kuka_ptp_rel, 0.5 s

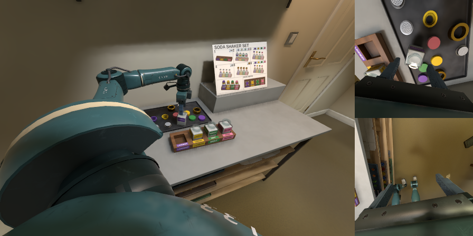R joints 113 39 -101 82 -73 97 -137, 516 -220 280, 0 0 -100, 0 -100 0, 110. L joints 76 78 -78 87 -92 88 -41, 432 498 117, 0 -1 -100, 76 65 -1, 70. Torso joints 374. Base. Head 54 40. Camera 80 69 512, 45 62 -64, 81 -59 0

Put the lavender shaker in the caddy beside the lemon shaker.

R: PTP_REL {A1 -0.04, A2 -0.01, A3 -0.02, A4 0.03, A5 -0.03, A6 -0.05, A7 0.03}
L: PTP_REL {A1 -1.23, A2 -0.82, A3 -7.02, A4 -1.49, A5 -0.56, A6 -8.64, A7 -1.51}
